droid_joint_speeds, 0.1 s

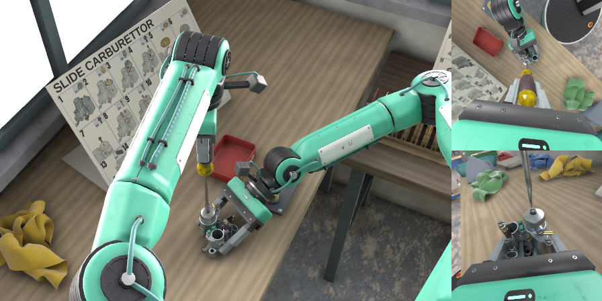R joints 73 52 -91 113 -80 21 -28, 561 -60 20, 26 85 -46, 96 -30 -1, 75. L joints 117 6 -92 74 114 -98 -74, 580 -65 285, 1 2 -100, -60 80 1, 31. Torso joints 503. Base. Camera 139 433 1053, 40 -51 -76, -79 -61 -1

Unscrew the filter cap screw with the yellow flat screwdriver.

[0.01, 0.00, 0.00, 0.00, 0.01, 0.01, 0.00, 0.41, -0.21, 0.03, 0.29, 0.05, -0.24, -0.17, -1.88, 1.00, -0.004, 0.000, 0.000, 0.00]
